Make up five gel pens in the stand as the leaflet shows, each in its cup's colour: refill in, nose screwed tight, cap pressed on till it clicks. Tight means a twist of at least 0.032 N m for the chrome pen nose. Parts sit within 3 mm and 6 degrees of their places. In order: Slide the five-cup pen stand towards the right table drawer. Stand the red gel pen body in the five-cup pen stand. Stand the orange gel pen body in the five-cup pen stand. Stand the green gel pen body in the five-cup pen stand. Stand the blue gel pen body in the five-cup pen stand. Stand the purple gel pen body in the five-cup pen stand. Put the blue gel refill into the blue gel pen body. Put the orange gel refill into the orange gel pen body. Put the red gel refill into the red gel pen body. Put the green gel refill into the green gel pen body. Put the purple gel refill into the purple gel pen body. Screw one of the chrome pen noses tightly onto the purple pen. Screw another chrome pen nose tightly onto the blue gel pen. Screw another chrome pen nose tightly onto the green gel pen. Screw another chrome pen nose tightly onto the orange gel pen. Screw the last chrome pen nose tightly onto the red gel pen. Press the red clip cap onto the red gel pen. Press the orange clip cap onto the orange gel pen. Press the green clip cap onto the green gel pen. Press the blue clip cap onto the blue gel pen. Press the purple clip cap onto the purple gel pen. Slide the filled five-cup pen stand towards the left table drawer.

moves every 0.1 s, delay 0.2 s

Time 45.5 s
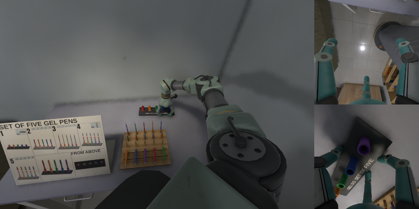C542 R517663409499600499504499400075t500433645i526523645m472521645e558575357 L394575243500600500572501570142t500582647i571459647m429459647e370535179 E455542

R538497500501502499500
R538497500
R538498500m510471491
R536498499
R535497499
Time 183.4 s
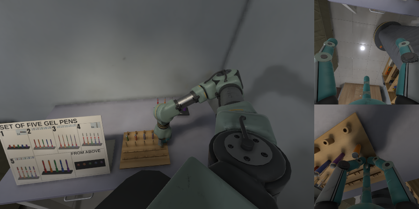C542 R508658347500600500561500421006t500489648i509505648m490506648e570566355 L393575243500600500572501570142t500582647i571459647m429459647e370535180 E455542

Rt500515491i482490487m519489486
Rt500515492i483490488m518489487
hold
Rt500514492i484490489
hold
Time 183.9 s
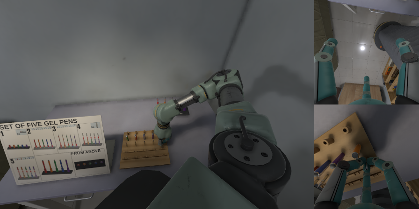C542 R508658347500600500561500421003t500490646i507504646m492505647e570566355 L393575243500600500572501570142t500582647i571459647m429459647e370535180 E455542

R501497499
R501489499
R501478500m516488488
R502465502500501500500
R506456508500503500500
R516456522500506500500
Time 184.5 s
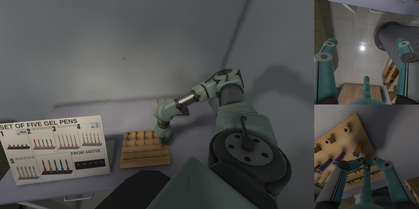C542 R509654347500600500561500421003t500490646i507504646m492505647e572564354 L393575243500600500572501570142t500582647i571459647m429459647e370535180 E455542

R526462539500510500500
R534469551500512500500
R537472557500513500500
R539474558500513500500
R538475559500513500500
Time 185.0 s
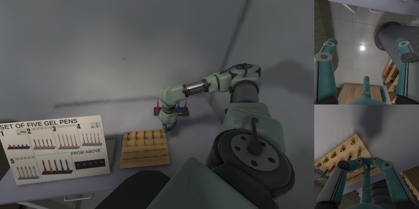C542 R517638360500600500552500415003t500490646i507504646m492505647e585558348 L393575243500600500572500570142t500582647i571459647m429459647e370535180 E455542

R538476559500512500500
R538476560501512500500
R538477560501511500500
R539477560501511500500
R538478560500511499500e485494510 Le500500501
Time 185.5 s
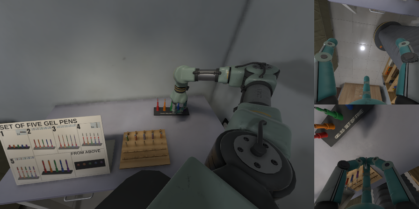C542 R533628385500600500535500407003t500490646i507504646m492505647e590556345 L393575243500600500572501570142t500582647i571459647m429459647e370535180 E455542

R537479559500511499500i485490490m516487488e479493514
R534483554501510499500
R529489546501508499500
R519502530
R510512515
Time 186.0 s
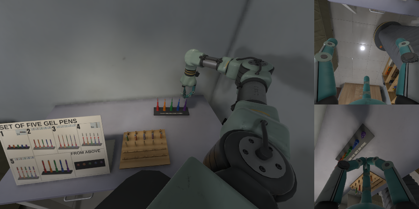C542 R550620412500600499520499402003t500489646i508504646m491504647e582554350 L393575243499600500572501570142t500582647i571459647m429459647e370535179 E455542

R504513505501501500500
hold
hold
hold
hold
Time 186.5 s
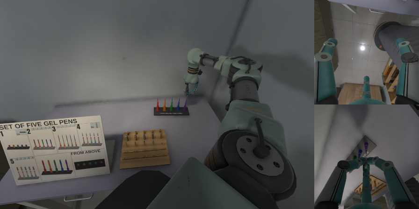C542 R552624416500600500518500402003t500489646i508504646m491504647e579555351 L393575243499600500572501570142t500582647i571459647m429459647e370535179 E455542

hold
hold
hold
R500498498
R500498497
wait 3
R499503498
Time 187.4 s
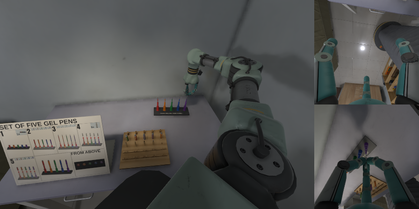C542 R552624416500600500518500402003t500489646i508504646m491504647e579555351 L393575243499600500572501570142t500582647i571459647m429459647e370535179 E455542

R499508498500499500500
R499513498500496500500
R500515499500491500500
R500516499500482500500
R500516499501474500500
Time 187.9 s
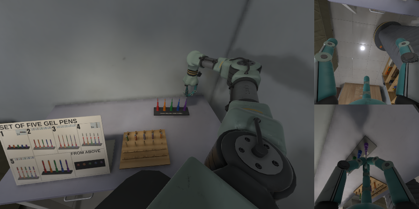C542 R552628416500600500521500402003t500489646i508504646m491504647e579556352 L393575243499600500572501570142t500582647i571459647m429459647e370535179 E455542

R501517499501470500500
R501516499501471500500
R501515499501479500500
R501513499500488500500t500515491
R501508499500495500500
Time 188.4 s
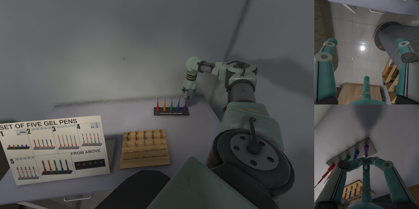C542 R552636416500600500556500417003t500489646i508504646m491504647e577559352 L393575243499600500572501570142t500582647i571459647m429459647e370535179 E455542

hold
Ri485491491
hold
hold
R500500498500524500500e496496503
R500501498500549500500
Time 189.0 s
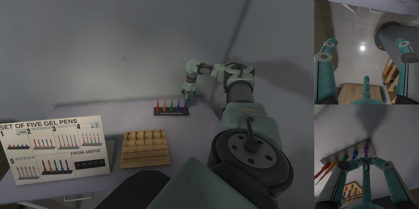C542 R553638416500600500559500420003t500490646i508504646m491504647e577560352 L393575243499600500572501570142t500582647i571459647m429459647e370535180 E455542

R499501498500568500500
R499501498500575500500
R499501498500577500500
R500501499500578500500
R500501499500578500500
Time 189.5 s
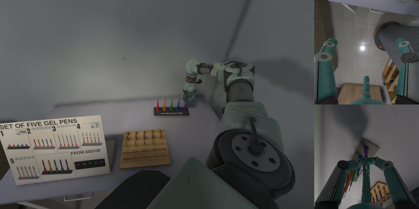C542 R552638416500600500478500402003t500490646i508504646m492504646e577559353 L393575243500600500572501570142t500582647i571459647m429459647e370535180 E455542

R500501499500578500500e495497503
R500501499500577500500
R499500499500577500500
R500501499500577500500
R500501499500578500500e494496504
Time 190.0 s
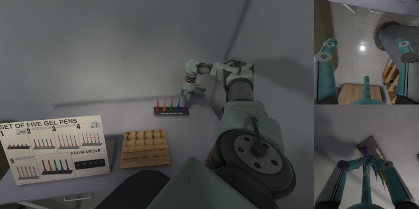C542 R552638417500600500403500476003t500490646i508504646m492504646e576557353 L393575243500600500572501570142t500582647i571459647m429459647e370535180 E455542

R501501499500578500500
R501501499500578500500
R502501499500578500500
R501501499500577501500e494496503 Le500499501
R501501499500576501500
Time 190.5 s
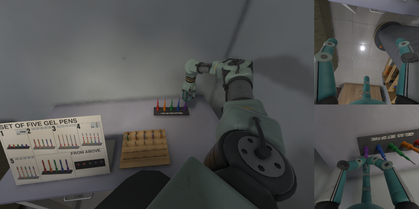C542 R552638417500600500436500577003t500490646i508504646m492504646e575556354 L393575243500600500572501570142t500582647i571459647m429459647e370535180 E455542

R501500499500575500500
R502501499500576500500
R502501499500577500500
R502501498500576500500
R501501498500575500500e499502501
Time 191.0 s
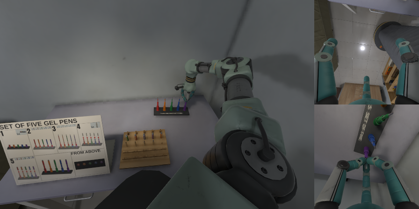C542 R552638417500600500538500592003t500490646i508504646m492504646e574554354 L393575243500600500572501570142t500582647i571459647m429459647e370535180 E455542

R501501498500574500500
R501501498500574501500
R501501498500575501500
R501501497500576500500
R501499497500560500500
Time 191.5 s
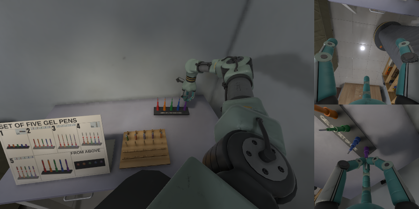C542 R552638417500600500599500511003t500490646i508504646m492504646e574554354 L393574243500600500572501570142t500582647i571459647m429459647e370535180 E455542

R501496498
R501496498500497500500
R501496499500463500500
R500497499500439500500
R499497499500427500500
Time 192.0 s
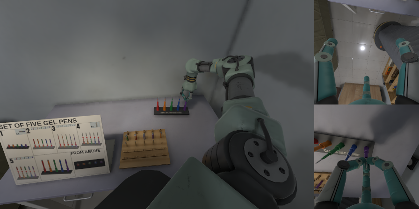C542 R553637416500600500597500476003t500490646i508504647m492504646e575553354 L393574243499600500572501570142t500582647i571459647m429459647e370535179 E455542

R499497499500424500500
R499498499500423500500
R500498499500423500500
R500498498500423500500e498502501
R500498498500423500500
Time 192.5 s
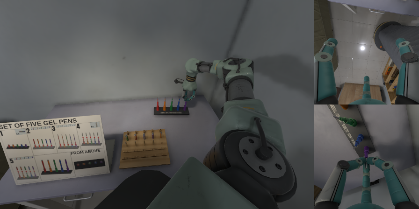C542 R552637417500600500567500574003t500490646i508504647m492504646e575556353 L393574243499600500572501570142t500582647i571459647m429459647e370535179 E455542

R499498498500422500500
R499498498500422500500i485491490m516489489
R500498498500422500500
R500498498500423500500
R500498497500423500500
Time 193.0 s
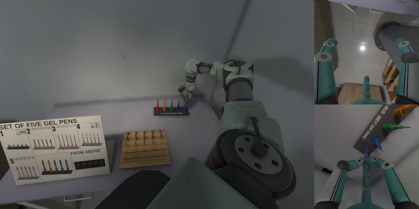C542 R552638417500600500462500593003t500490646i508504646m492504646e576558353 L393575243499600500572501570142t500582647i571459647m429459647e370535179 E455542

R500498498500423500500e497501502
R500498498500422500500
R499498498500422500500
R500498498500422500500
R500498498500423500500
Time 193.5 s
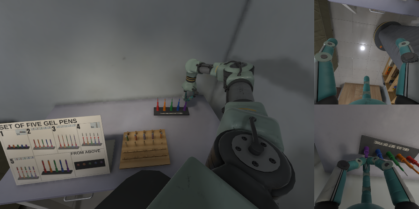C542 R552638416500600500400500506003t500490646i508504646m492504647e576559353 L393575243499600500572501570142t500582647i571459647m429459647e370535179 E455542

R501498498500423500500
R501498498501423500500
R501498498501422500500e500500500
R501498498501422500500
R500498499500422500500
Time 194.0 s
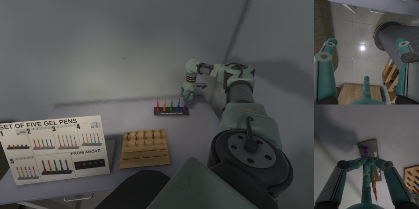C542 R552638416500600500451500413003t500490646i508504646m492504647e577560352 L393575243499600500572501570142t500582647i571459647m429459647e370535179 E455542

R500498499500423500500
R500498499500424500500
R501498499500440500500
R501498499501464500500
hold
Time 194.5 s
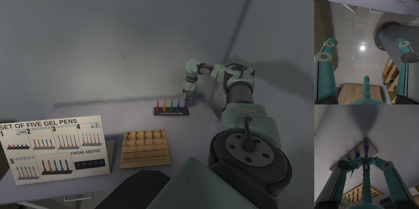C542 R553638416500600500553500415003t500490646i508504646m492504647e577562352 L393575243499600500572501570142t500582647i571459647m429459647e370535179 E455542

hold
hold
hold
R500501498
R500503498500504500500
R500503498500525500500
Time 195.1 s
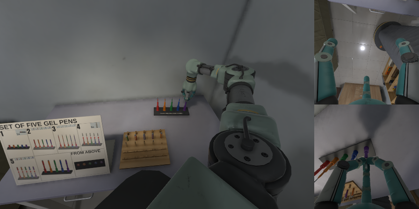C542 R553638416500600500564500423003t500490646i508504646m492504647e578562352 L393575243499600500572501570142t500582647i571459647m429459647e370535179 E455542

R500501498500549500500
R499501498500567500500e496497502
R499501498500575500500
R499501499500577500500
R500501499500578500500
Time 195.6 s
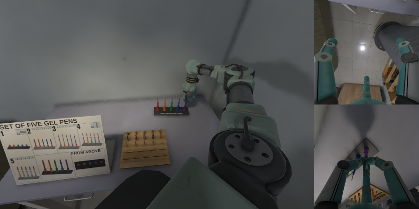C542 R552638416500600501504501400003t500490646i508504646m492504646e577561352 L393575243500600500572501570142t500582647i571459647m429459647e370535180 E455542

R500501499500578500500
R500501499500578500500e494497504
R499501499500578500500
R500501499500578501500
R500501499500578501500
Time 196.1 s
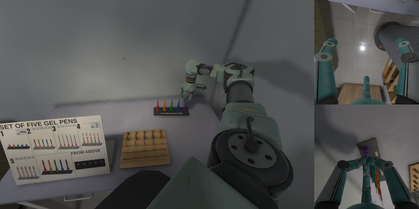C542 R552638417500600500412501452003t500490646i508504646m492504646e576560353 L393575243500600500572501570142t500582647i571459647m429459647e370535180 E455542

R500501499500579500500
R500501499499579500500
R500501499500578500500e494496504
R501501500500578500500
R501501499500578500500
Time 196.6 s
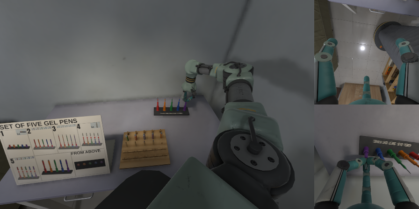C542 R552639417500600500419500559003t500490646i508504646m492504646e576559353 L393575243500600500572501570142t500582647i571459647m429459647e370535180 E455542

R502501499500578500500
R502501499500578500500
R502501499500578500500
R501501499500579500500e495495502
R501501498500579501500
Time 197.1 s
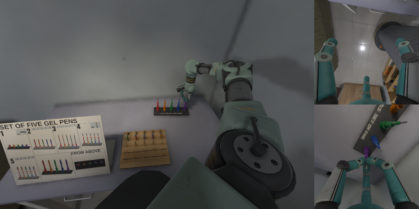C542 R552639417500600500517500598003t500490646i508504646m492504646e575558354 L393575243500600500572501570142t500582647i571459647m429459647e370535180 E455542

R501501498500578500500
R501501498500578500500
R501501498500578500500
R501501498500578500500e496496503
R501501498500574500500
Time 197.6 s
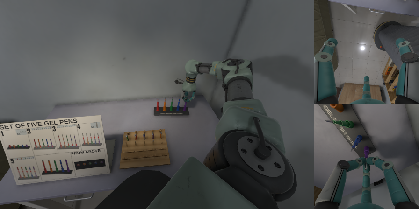C542 R552639417500600500596500527003t500490646i508504646m492504646e575556354 L393575243500600500572501570142t500582647i571459647m429459647e370535180 E455542

R501498498500553500500
R501496498500526500500
R500496498500487500500
R500496499500455500500
R500497499500434500500
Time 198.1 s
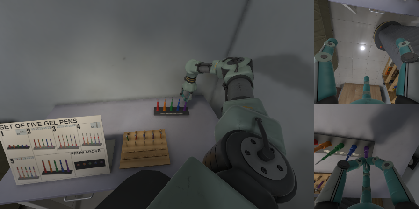C542 R553638416500600500594500466003t500490646i508504646m492504647e575555354 L393575243500600500572501570142t500582647i571459647m429459647e370535179 E455542

R500497499500425500500
R500498499500423500500
R499498499500423500500
R499498499500423500500
R499498499500423500500
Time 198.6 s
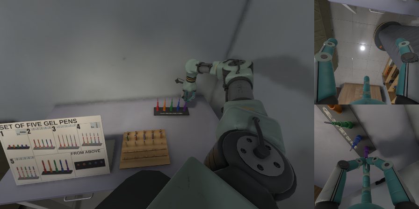C542 R552638417500600500578500563003t500490646i508504646m491504647e575557353 L393575243499600500572501570142t500582647i571459647m429459647e370535179 E455542

R499498498500422500500
R499498498500422500500e498502501
R500498498500422500500
R500498498500423500500
R500498498500423500500
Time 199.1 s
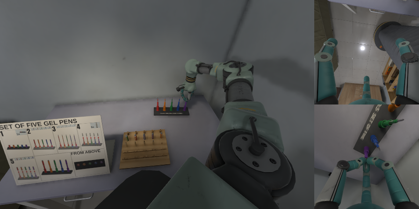C542 R552638417500600500477500597003t500490646i508504646m492504647e576558353 L393575243499600500572501570142t500582647i571459647m429459647e370535179 E455542

R500498497500423500500
R500498497500423500500
R500498498500422500500e497501502
R500498498500422499500
R500498498500422500500
